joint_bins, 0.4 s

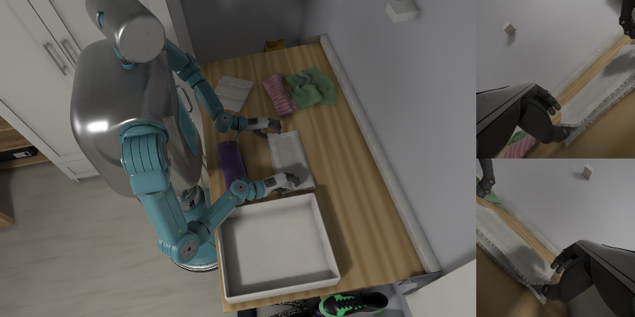R joints 0 29 -42 99 -59 -35 88, 437 -167 814, 55 5 -83, 83 9 55, 35, tips 15 22 124, 21 72 125, 4 72 125. L joints 24 28 -78 94 -52 -61 101, 439 87 815, 56 -5 -83, -82 8 -56, 36, tips 15 -21 124, 21 -72 125, 4 -72 125. Torso joints 389. Base. Camera 252 -715 1915, 2 55 -84, 98 -19 -11

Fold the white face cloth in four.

125 130 129 131 127 127 128 99 128 126 128 128 129 128 128 128 128 127 129 128 131 130 127 125 101 128 130 128 128 127 128 128 126 128 128 128 128 128
